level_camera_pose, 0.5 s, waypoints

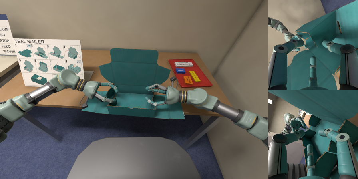R 79 443 385, -93 19 30, 18 98 -7, 46, tips 0 -33 146, 26 9 145, -31 6 146. L -111 454 365, 88 47 -8, -47 88 4, 56, tips 0 36 147, 31 -18 147, -31 -18 147. Base. Head -1 47. Camera 1340, 0 73 68, 100 0 0
R520611346407519530518598493046t500500500i500500500m500500500 L472613341588547492453588504056t500500500i500500500m500500500 B500500500 E500500

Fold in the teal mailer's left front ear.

R519614346406517530516599494070i511524502m497527499 L453613342588547492453588503056
